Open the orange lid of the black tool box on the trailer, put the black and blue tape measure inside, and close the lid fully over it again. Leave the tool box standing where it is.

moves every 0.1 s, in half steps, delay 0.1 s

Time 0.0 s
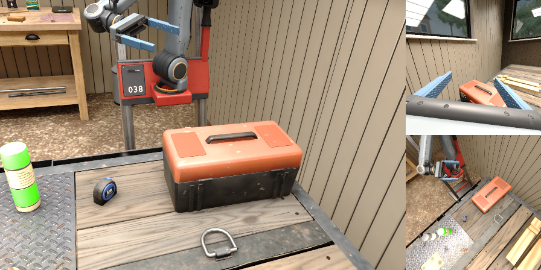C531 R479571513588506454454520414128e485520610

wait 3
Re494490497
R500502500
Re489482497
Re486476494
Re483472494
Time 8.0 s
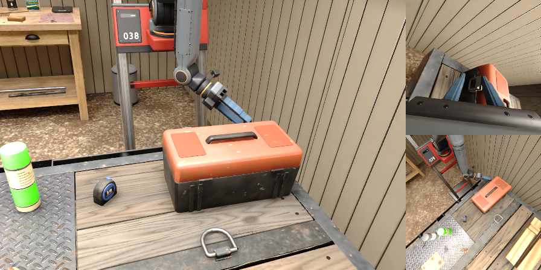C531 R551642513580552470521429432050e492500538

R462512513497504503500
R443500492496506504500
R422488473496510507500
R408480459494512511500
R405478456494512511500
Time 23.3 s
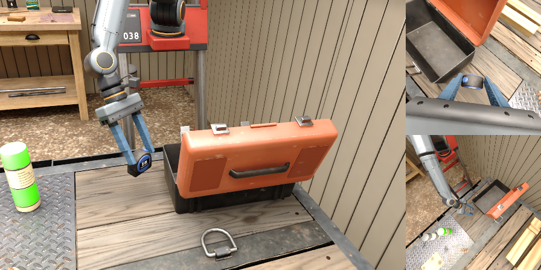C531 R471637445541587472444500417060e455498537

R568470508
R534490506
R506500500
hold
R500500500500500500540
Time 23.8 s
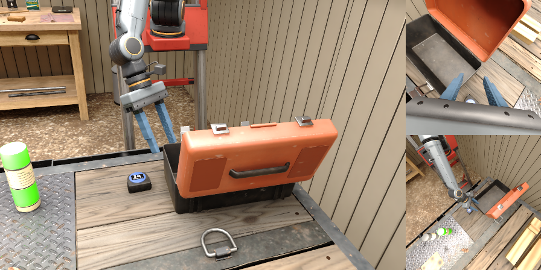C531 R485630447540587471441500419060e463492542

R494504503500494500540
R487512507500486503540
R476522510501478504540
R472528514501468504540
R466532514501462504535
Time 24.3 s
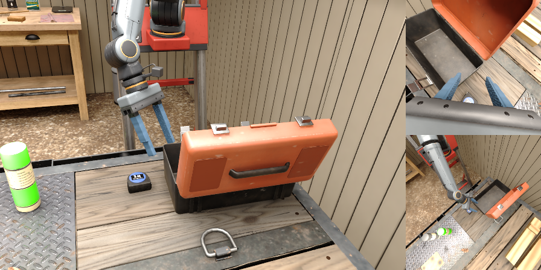C531 R482632448541588475449499414085e461494540

R463534517500462506500
R463534517500464506500
R463534517501462507500
R463534517501462507500
R463534517501462507500
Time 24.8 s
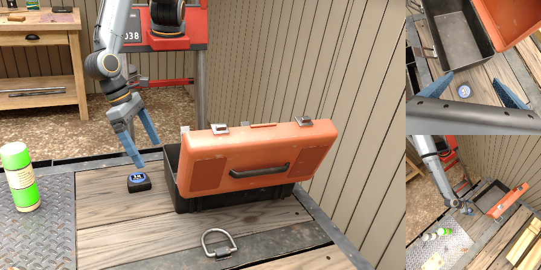C531 R472641452543590491483498402120e454503533

R462532516503462506500
R462532516503462506500
R463534517500464506500
R465532516500464506500
R469526511500470506500
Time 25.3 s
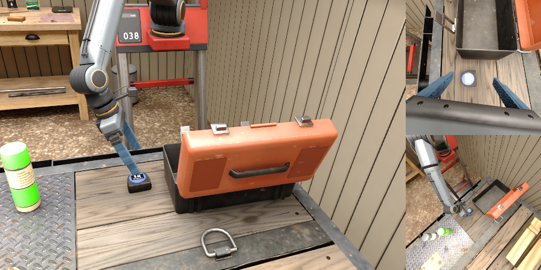C531 R462651457539592507519499402120e450512527

R480518508501480504500
R489508506500490503500
R496504501501496501500
hold
R500502500
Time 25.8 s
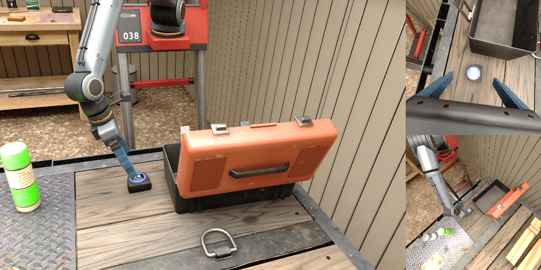C531 R457655459535593514536500407120e449517525

hold
hold
R503510500
R507522501
R513540501
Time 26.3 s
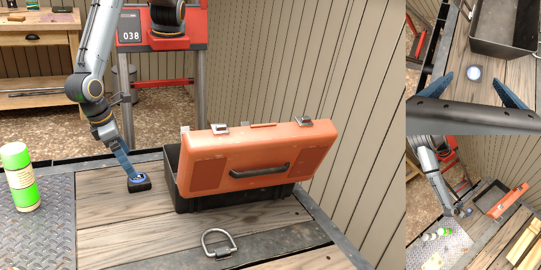C531 R457656459535593514536500407120e449517525

R517554503500498500500
R518558504
R518552507
R516540504
R513534504
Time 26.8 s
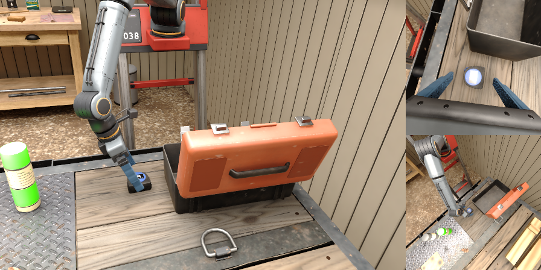C531 R462670461535593514537501407120e450526520

R508522503
R506512503
hold
R500502500
R500500500500500500460
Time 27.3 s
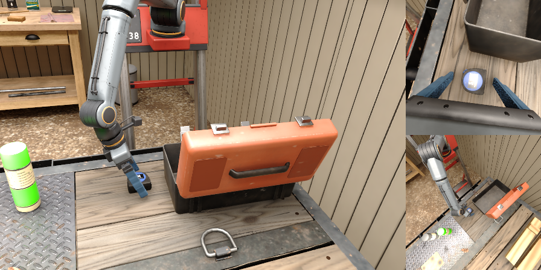C531 R464674461535593514537500407120e451528519

R500500500500500500460
R500498500500500500460
hold
hold
R500500500500500500460
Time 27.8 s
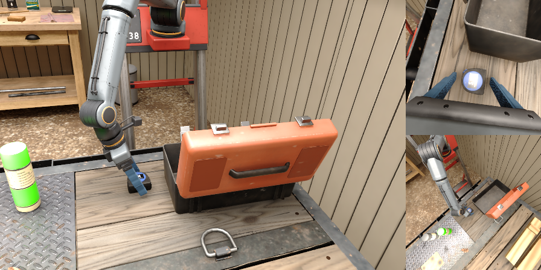C531 R464674461535593514537500407081e451528519

R500500500500500500474
hold
hold
hold
hold
R500490500
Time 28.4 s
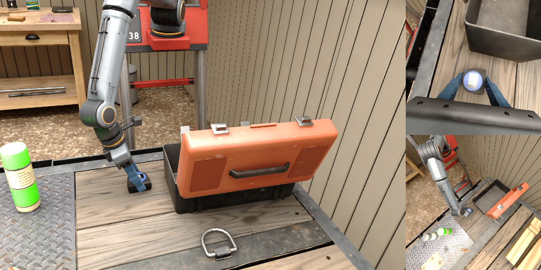C531 R464674461535593514537500407067e451528519

R500476500
R500456500
R500444500
R500450500
R500470500
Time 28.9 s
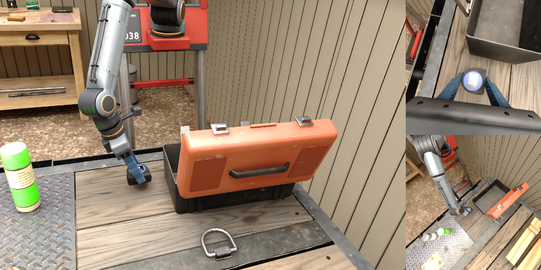C531 R464665461535593514537500407067e452522521

R500484500
hold
R500496500
hold
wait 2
R504478499499504499500
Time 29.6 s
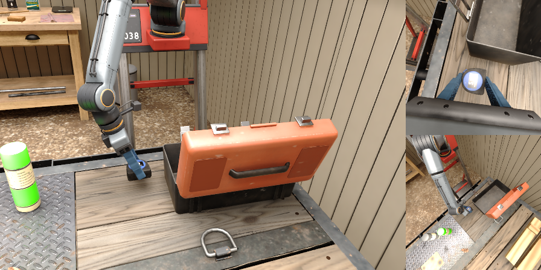C531 R464662461535593514537501407067e452519523

R508454500499510499500
R514424500500518500500
R521404499500524500500
R524394499500526500500
R527394499501526499500
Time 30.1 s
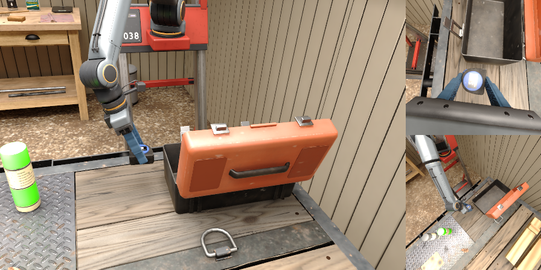C531 R467644461537593508522499402067e454508530

R542416500501526499500
R561444499500526500500
R585476500500526500500
R602500500501526499500
R610512500500528497500
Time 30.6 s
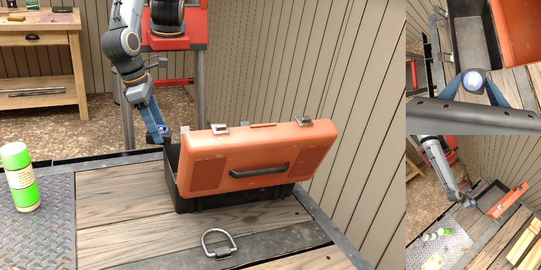C531 R484629461537593499497500400067e462493541

R610514500499528499500
R609512501499526499500
R612514501499526499500
R610514503499526499500
R609514501500526497500
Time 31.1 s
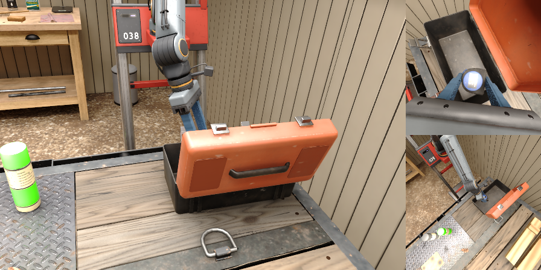C531 R514633461535593489471500404067e477492542

R602518500500526497500
R591526500500522500500
R562546500500514500500
R530566499499508499500
R510582499
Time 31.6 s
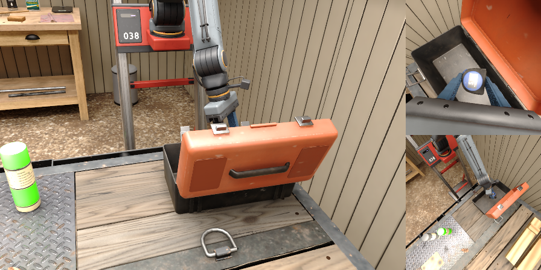C531 R536642461533593483453500412067e491496541

R503588500
R497588500
R497582500
R500566500
R500546500
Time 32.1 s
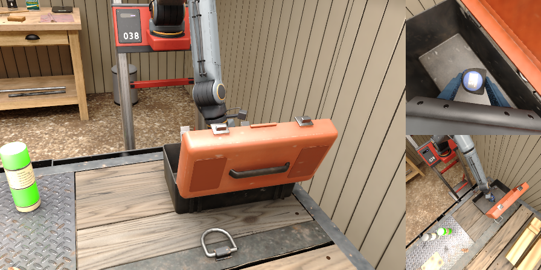C531 R537666461533593482453500412067e495510530

R499530501
R499522499
R500514500
R500512500500500500522
hold
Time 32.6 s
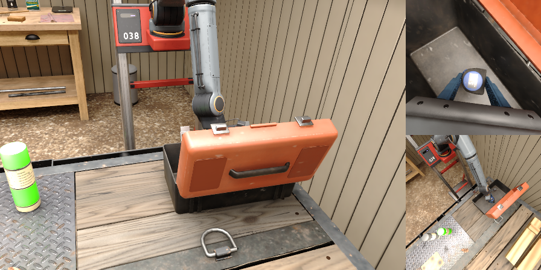C531 R537673461533593482453500412067e497517527

hold
hold
hold
hold
R497482503
R492462506
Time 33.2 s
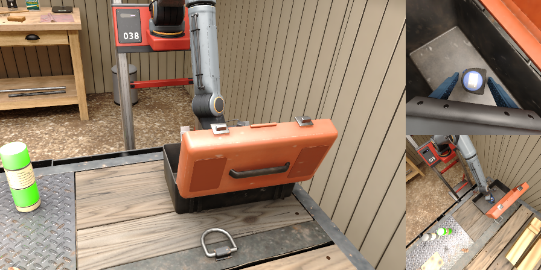C531 R537674461533593482452500412089e497517526

R486438508
R483422508500498500469
R486410503497496500500
R490406496494492500500
R501404482487482501500
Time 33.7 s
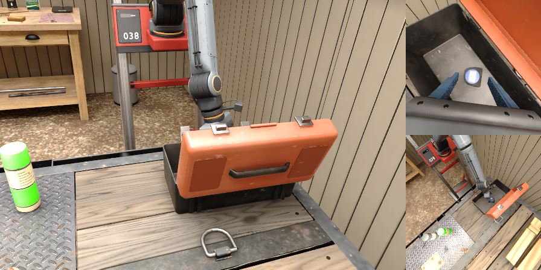C531 R534653462534592481454498411089e491500537

R511404469482474501500
R517402463479470501500
R516402462477470503500
R518400462476470501500
R518402462476470501500
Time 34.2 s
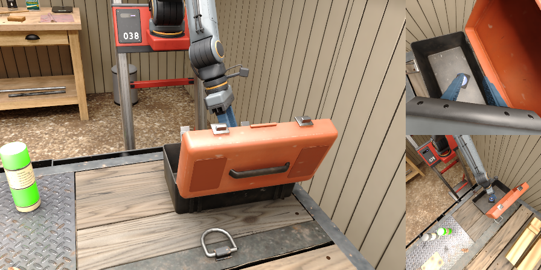C531 R536629455537589474476482405058e489491545

R518402462476470501500
R518400462476470501500
R518400462477470500500
R518408459477470500500
R523426443476470501500
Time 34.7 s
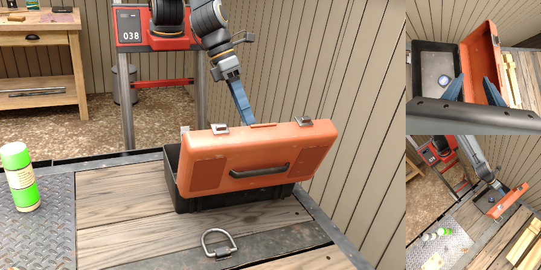C531 R541602444545582466503461408058e486484553

R524454434477472500500
R520480441483480500500
R513492456489486500500
R510496473493492499500
R504500487
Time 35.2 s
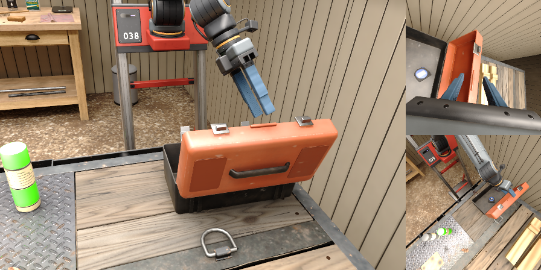C531 R547591429553577464523446419058e486489547

R501498499499500499500
hold
hold
hold
R503512494
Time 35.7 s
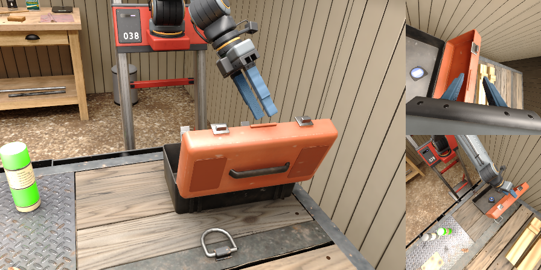C531 R547590428554576463524444421058e486490546

R504524487
R504540476
R504550470
R507556467
R508548472
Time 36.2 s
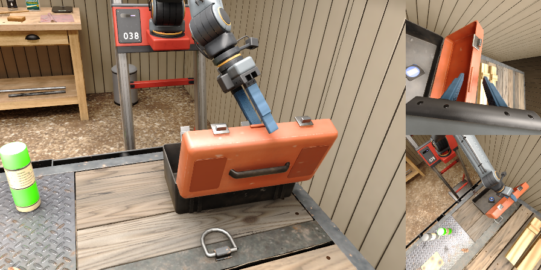C531 R549600422554576463524445420058e487496540

R506536477
R504524487
R499508501
R496502516
R489492534497500500500
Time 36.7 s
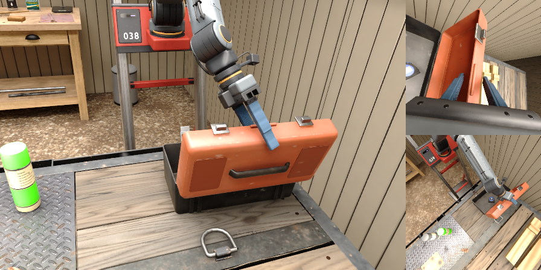C531 R550607419554576463524444420058e489502535

R484484552496500499500
R477478576496500499500
R473480595496500499500
R470488606496500499500
R469498610496498499503
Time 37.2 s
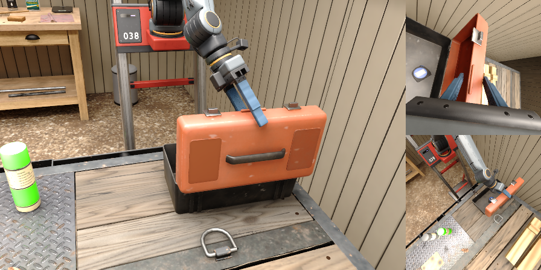C531 R544601437555572458522439424058e485488547

R468506609496498499500
R469514607496498499515
R470526603497498497500
R472536602496496496509
R475552593494496494500
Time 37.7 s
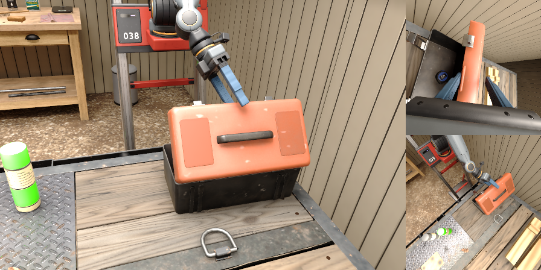C531 R535605466557569455521434428082e480476564

R479564581492496494500
R483580562486496492500
R486584548482496490500
R489580534480496492500
R492570525482498493500
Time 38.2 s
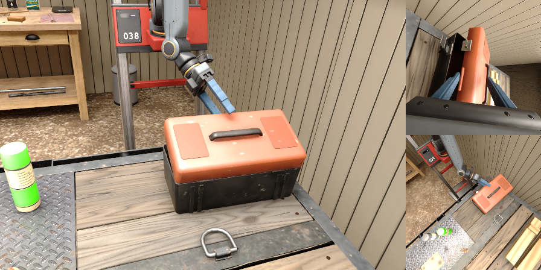C531 R530624485563558449518424438082e479481556

R494552514487498496500
R499536507492498497500
R500520503
R500510500
R500504500
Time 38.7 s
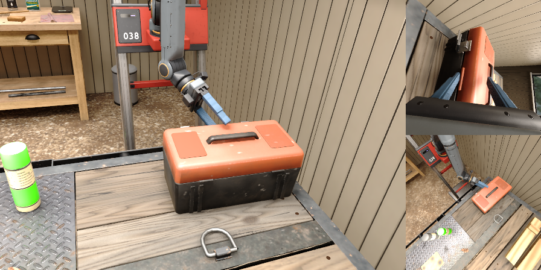C531 R529635488566551444516418445082e480494540

R500504500
R501502501
R500502503
R500502503
R499504501
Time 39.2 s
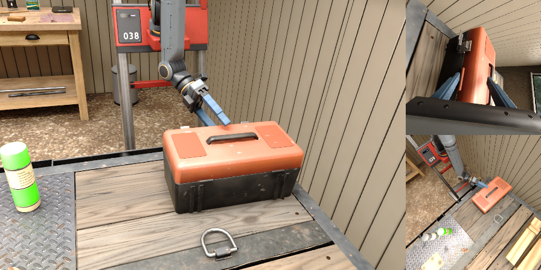C531 R529637488566551444517418445082e480495539

R500504500
R500504500
hold
R499502501
hold
hold
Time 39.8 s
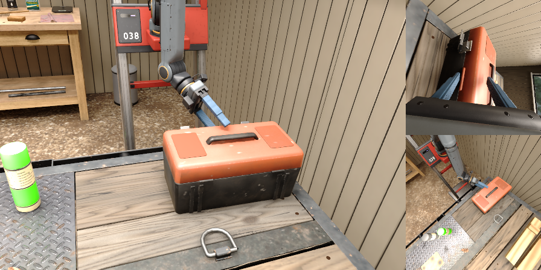C531 R529638488566551444517418445082e480496538

hold
R483502508500504503500
R463504520501508507500
R438506528503512511500
R418508531503514511500
R409506517503512508500
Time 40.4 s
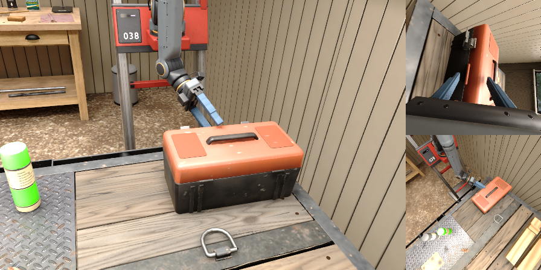C531 R521638492560554441518420443082e477494540

R412502497503506506500
R429494483501502504500
R448484476
R476474473
R497466469
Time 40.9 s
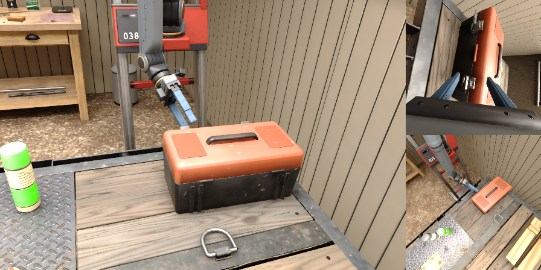C531 R501637491554558439518421441082e463491543

R508472469
R508478469
R506486477
R508494489
R520502503500498497500
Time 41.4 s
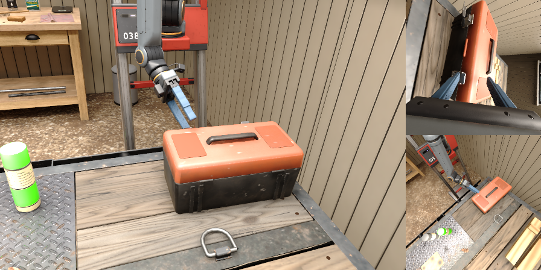C531 R501631484554558439518421441082e464486548

R535508518501496496500
R561514535503494494500
R583520547504492493500
R595522552504490493500
R596522554504490493500
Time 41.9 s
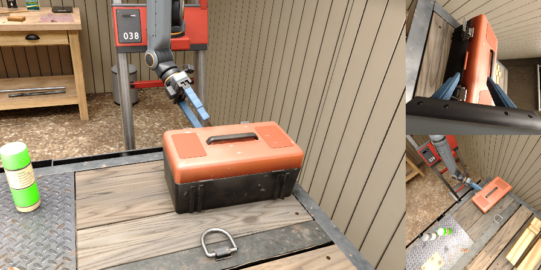C531 R514634490559557443518422440082e471488545

R593520554504490493500
R593520551504490493500
R591512542503492494500
R588506534
R576494523501498499500
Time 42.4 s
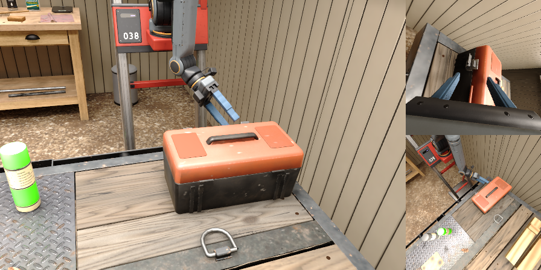C531 R540639504566556450518423439082e491494543

R559484511
R537472492
R520466477
R510470470
R508478472
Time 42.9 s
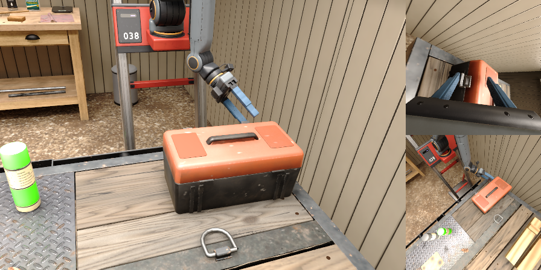C531 R554634504567556451519424438082e500489551

R506486477
R504492484
hold
hold
hold
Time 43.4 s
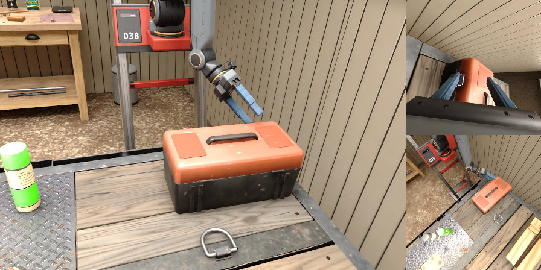C531 R555631499567556451519424438082e498487553

R494494503
R489484508500500500540
R482462513500500500540
R480442514500500500540
R483422514500500500540
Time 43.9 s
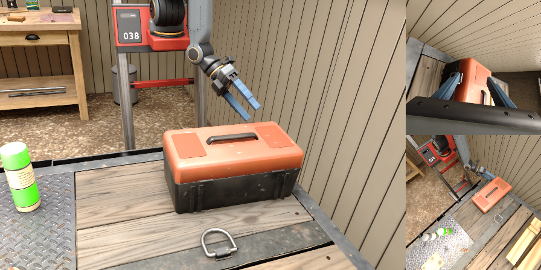C531 R552625501567556451518423438082e495484557

R487412510500500500540
R489410508500500500525
R490414507
R492430506
R494456503
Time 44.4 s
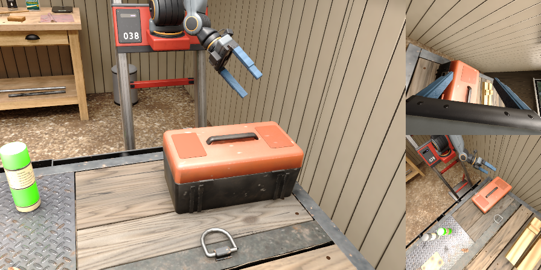C531 R549601504567556451518423438122e483469581

R499480501
hold
hold
hold
hold
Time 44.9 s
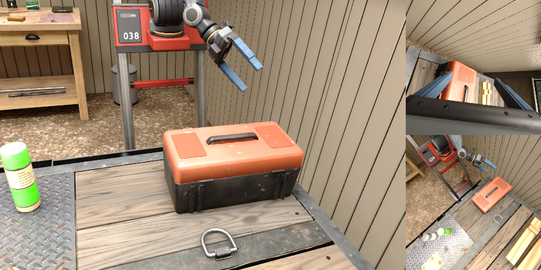C531 R548598504567556451518423438128e480466588

hold
hold
hold
hold
hold
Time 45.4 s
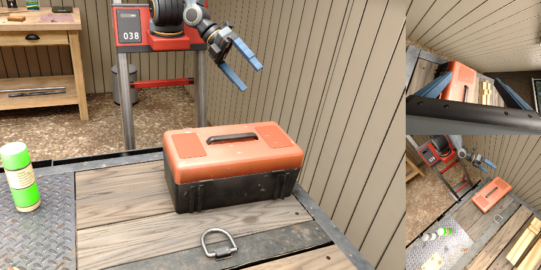C531 R548598504567556451518423438128e480466588

hold
hold
hold
hold
hold
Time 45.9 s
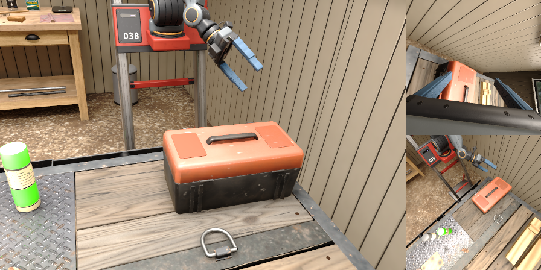C531 R548598504567556451518423438128e480466588

done
